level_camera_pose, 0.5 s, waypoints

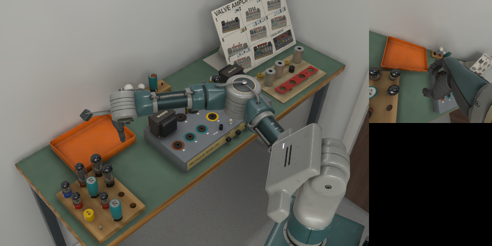R -200 970 946, 1 100 0, -25 0 97, 48, tips 14 15 124, 24 79 125, 6 78 125, -10 40 66, -21 40 59. Base. Camera 1175, 0 70 71, 100 0 0
R450743487501600500475500597048t500500500i500500500m500500500r500500500l500500500 B500500500

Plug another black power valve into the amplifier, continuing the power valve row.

R439755471501600501516499599048r500500499
